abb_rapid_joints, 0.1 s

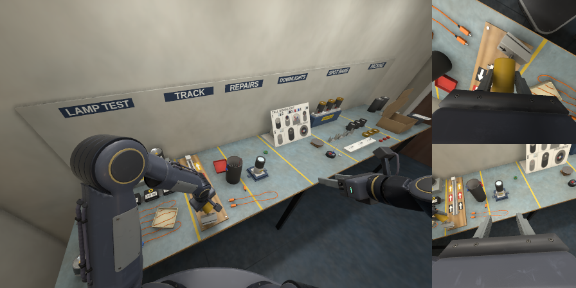R joints 8 -25 -21 116 12 44 124, 359 -383 382, 72 15 -67, 20 -98 0, 55. L joints -32 38 -9 117 -35 27 99, 413 54 113, 19 -3 -98, -68 71 -16, 45. Torso joints 529. Base. Camera 57 -1 774, 78 0 -63, 0 -100 0
T_ROB_R: MoveAbsJ [7.7,-25.1,-21.1,116.1,11.6,44.1,123.7], vmax, fine, tool0;
T_ROB_R: g_MoveTo 54.7;
T_ROB_L: MoveAbsJ [-32.3,38.5,-9.5,117.0,-35.3,26.6,99.2], vmax, fine, tool0;
T_ROB_L: g_MoveTo 45.1;
Set_torso [528.9];
Set_base [0.0,0.0,0.0];

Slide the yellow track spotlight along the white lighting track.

T_ROB_L: MoveAbsJ [-35.4,37.6,-11.9,119.4,-41.1,22.5,97.5], vmax, fine, tool0;
T_ROB_L: g_MoveTo 35.3;
